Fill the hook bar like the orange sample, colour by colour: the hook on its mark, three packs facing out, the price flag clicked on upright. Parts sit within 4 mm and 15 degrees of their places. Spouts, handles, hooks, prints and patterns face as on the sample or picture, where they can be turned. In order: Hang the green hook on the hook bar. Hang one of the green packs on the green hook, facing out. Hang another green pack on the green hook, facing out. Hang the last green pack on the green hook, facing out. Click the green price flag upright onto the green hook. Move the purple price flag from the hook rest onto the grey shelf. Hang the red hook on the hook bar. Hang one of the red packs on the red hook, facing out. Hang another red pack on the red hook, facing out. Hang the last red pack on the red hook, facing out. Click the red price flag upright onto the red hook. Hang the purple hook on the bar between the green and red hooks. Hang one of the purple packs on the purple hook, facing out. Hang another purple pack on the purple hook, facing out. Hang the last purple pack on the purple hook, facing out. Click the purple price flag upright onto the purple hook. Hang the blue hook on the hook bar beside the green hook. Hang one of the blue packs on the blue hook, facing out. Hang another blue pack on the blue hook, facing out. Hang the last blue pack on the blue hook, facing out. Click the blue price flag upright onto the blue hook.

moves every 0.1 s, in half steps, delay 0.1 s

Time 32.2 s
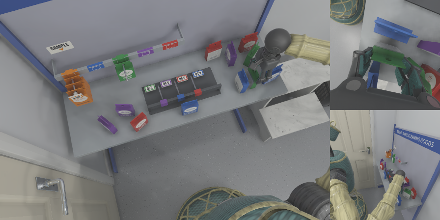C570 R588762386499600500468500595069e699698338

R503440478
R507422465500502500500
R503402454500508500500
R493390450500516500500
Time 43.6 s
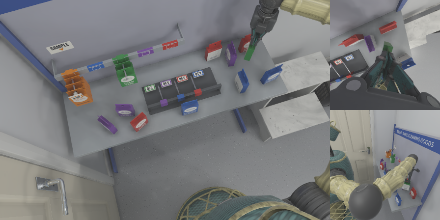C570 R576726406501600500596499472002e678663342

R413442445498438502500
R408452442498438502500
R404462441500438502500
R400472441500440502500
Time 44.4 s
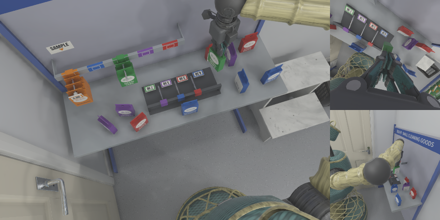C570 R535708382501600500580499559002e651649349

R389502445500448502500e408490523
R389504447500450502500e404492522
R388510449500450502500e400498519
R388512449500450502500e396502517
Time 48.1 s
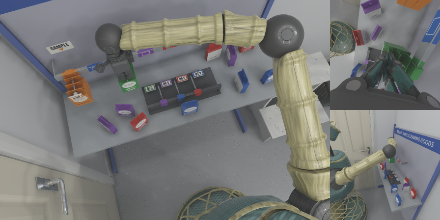C570 R452723364501600500469500595002e572659359

hold
R500498498500500500510
R500500500500500500508
hold
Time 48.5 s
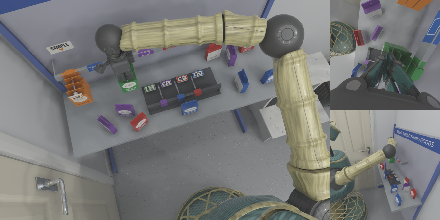C570 R452723364501600500469500595010e572659359

hold
hold
hold
R498478498
R500456498500502500500
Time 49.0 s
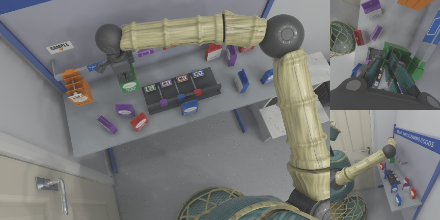C570 R452723364501600500469500595014e572659359

R502450498500522500500
R502458498500546500500
R502470498500568500500
R505478497500584500540
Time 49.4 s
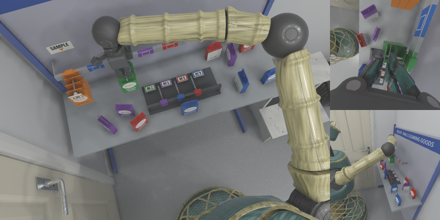C570 R452714364501600500486500599014e572654357

R505486495500590500540
R505494495500590500540
R503502492500590502540
R503510490502588502527
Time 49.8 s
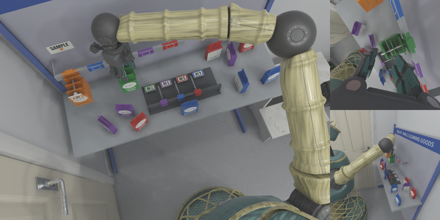C570 R453711363501600500550500587057e573646351

R502526486500582500500
R500540486500574500500
R500548490500548500500
R501546492500522500500
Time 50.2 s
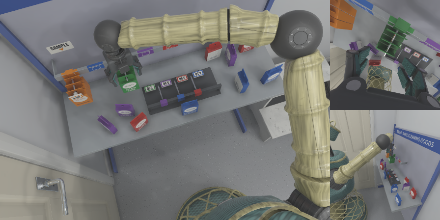C570 R453716360500600500591500541084e572640347

R501528494500508500500
R500510498
hold
hold
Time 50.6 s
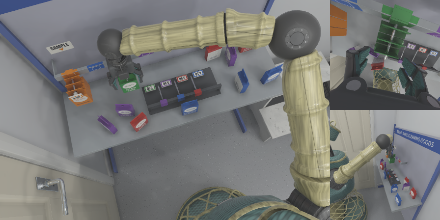C570 R454723359500600500595500531084e571640347

hold
R498518498
R497536495
R498544498
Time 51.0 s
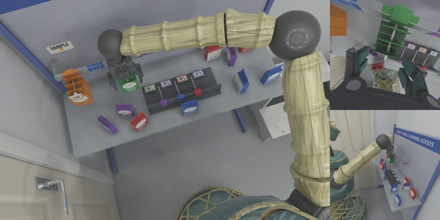C570 R454724359500600500595500531084e571641347

R498540500
R500526498
R500512498
R500502500
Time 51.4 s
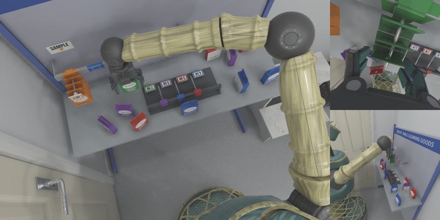C570 R453732359500600500595500532084e570644349

hold
R500500500500500500483
hold
hold
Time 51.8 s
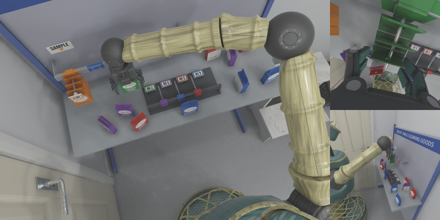C570 R453733359500600500595500532080e570644349

hold
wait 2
R500498500
R500496502
R499496504
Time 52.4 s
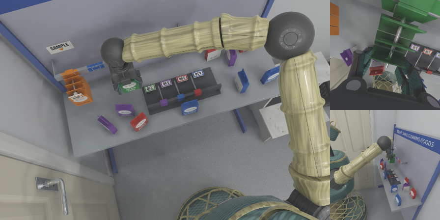C570 R453733359500600500595500532069e570644349

R497498504
R498502502
hold
R500502500
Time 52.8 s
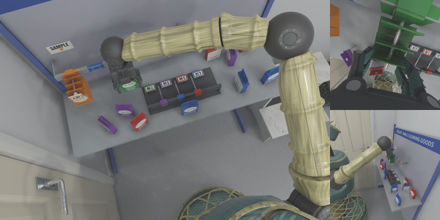C570 R453732359500600500595500532069e569644349

R500500500500500500513
hold
hold
hold
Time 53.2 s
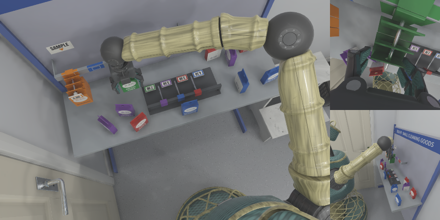C570 R453733360500600500595500532082e569644349

hold
hold
R500480500
R500458500
R502438498
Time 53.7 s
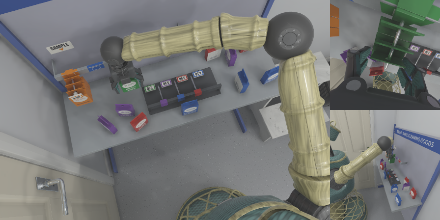C570 R453731360500600500595500532082e570644349

R507430495500504502500
R520426491499518506500
R539432486499536510500
R557460482498554516500
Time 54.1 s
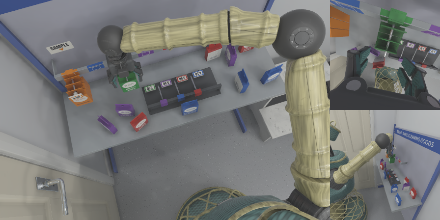C570 R455717359498600500597502526082e575638346

R567494482495566521460
R566528490490572525460
R557552496486572526460
R544568507482572524500
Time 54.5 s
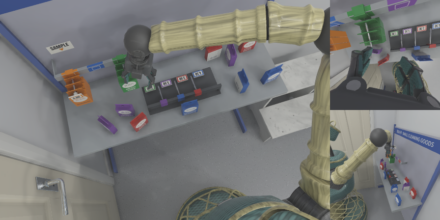C570 R469714355483598501596517479062e595628342

R532578515481572519500e532488489
R520588525480568515500e503492492
R507594531478564513500
R496598540480556509500
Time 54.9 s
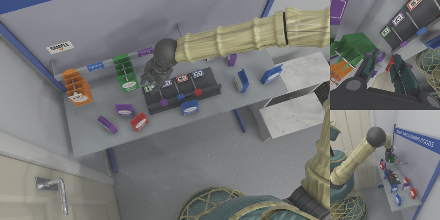C570 R476731358468595501567524430040e603626340

R487602545483548506500
R477598545488534502500
R471590542492522501500
R475568535
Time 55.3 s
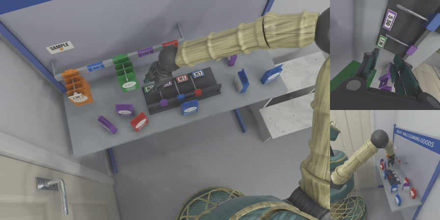C570 R474753368464593501536515408040e592632345

R482546524500504500500
R490520511
hold
R498498500
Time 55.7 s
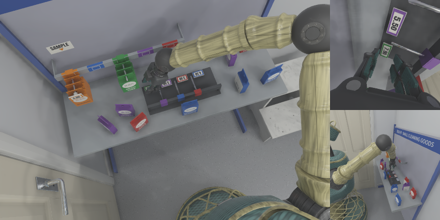C570 R470765373464593501531513406040e585639349

hold
hold
R494516501500500502497
R488532500500502502500
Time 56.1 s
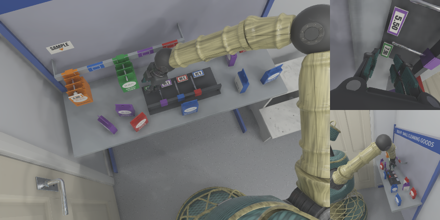C570 R470765373463593502531514406040e585638349

R484542502
R484540502
R490526499
R498512500
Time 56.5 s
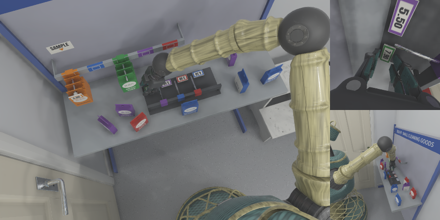C570 R466773374463593502530514406037e579643351

R500502500
hold
R498498500500500500463
hold
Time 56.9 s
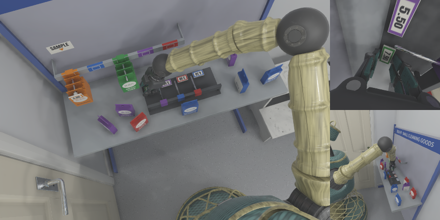C570 R466774374463593502530514406037e578643351

hold
hold
hold
hold
R500478500
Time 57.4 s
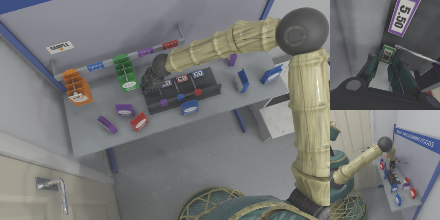C570 R466774374463593502530514406027e578643351

R502454498504498501500
R514436490520488499500
R525432480539478494500
R531438470554466488500
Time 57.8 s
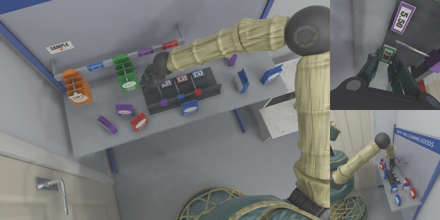C570 R468764373463592509536524410027e580636346

R531450466561458483500e422388333
R525462469558456478500e422418343
R520470473550458475500e426444360
R516472472549460473500e439462380
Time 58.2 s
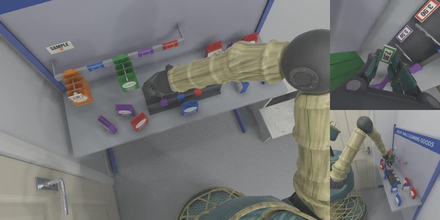C570 R474753366467587537565549442027e566613313

R511470467552458465500e471476423
R505466466557452456500e502488474
R497464469558450450500e508496501
R488464470555452445500e502504512
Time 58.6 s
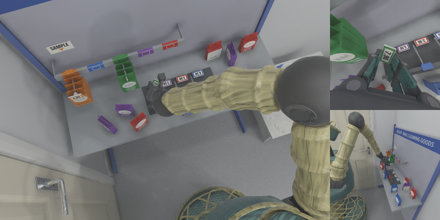C570 R477746359474576560591540489027e559607296

R482466469553456441500e486512512
R480468475552460437500e471516506
R475470480549464430500e467524519
R472472482547468426500e462530527
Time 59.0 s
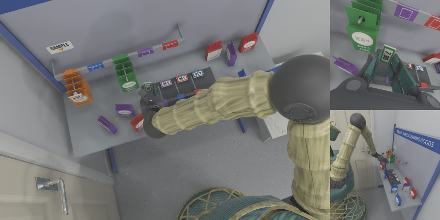C570 R473739353482558579596492528027e557609298

R472474486544472424500e454534521
R471474490542476421500e449536517
R471476492540480419500e447540518
R473480494538484419500e446544522
